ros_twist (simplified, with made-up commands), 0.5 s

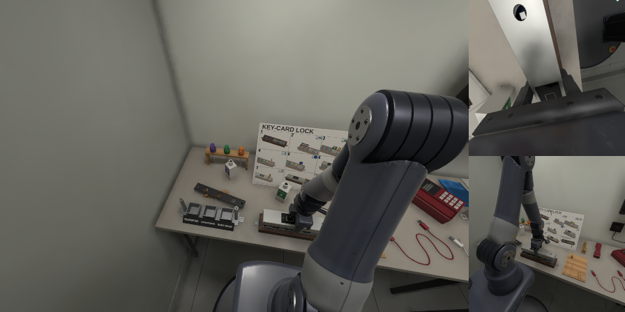R 343 -24 72, 0 0 -100, -100 -1 0, 54. Base. Camera 19 167 768, 67 12 -73, 17 -98 0

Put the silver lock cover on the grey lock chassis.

twist: {linear: {x: -0.001, y: -0.001, z: -0.017}, angular: {x: 0.00, y: 0.00, z: 0.00}}
gripper: {position: 0.043}
cmd_vel: {linear: {x: 0.000, y: 0.000}, angular: {z: 0.000}}
